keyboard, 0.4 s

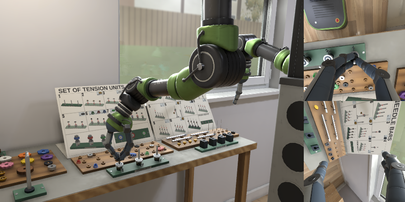R 358 167 1231, -28 72 64, -40 -69 60, 126, tips 0 -75 146, 12 74 147, -12 74 147. L -107 356 866, 0 100 0, -94 0 -35, 3, tips 0 11 146, 12 -8 147, -12 -10 147. Base. Camera 423, 0 19 98, 100 -2 0

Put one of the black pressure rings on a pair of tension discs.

L> f10 x2
